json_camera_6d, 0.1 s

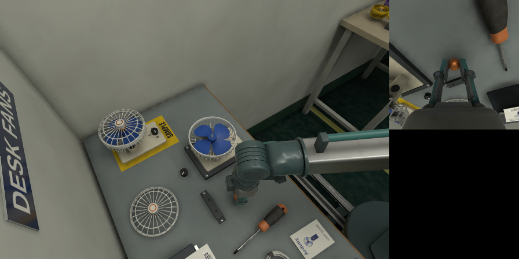R 134 200 685, 4 57 82, 11 81 -58, 24. Base. Camera 1518, -4 -57 -82
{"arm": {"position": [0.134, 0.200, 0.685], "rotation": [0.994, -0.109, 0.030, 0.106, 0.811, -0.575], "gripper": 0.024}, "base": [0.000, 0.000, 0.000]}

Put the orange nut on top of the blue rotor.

{"arm": {"position": [0.128, 0.157, 0.646], "rotation": [0.950, -0.275, 0.148, 0.310, 0.770, -0.557], "gripper": 0.000}, "base": [0.000, 0.000, 0.000]}
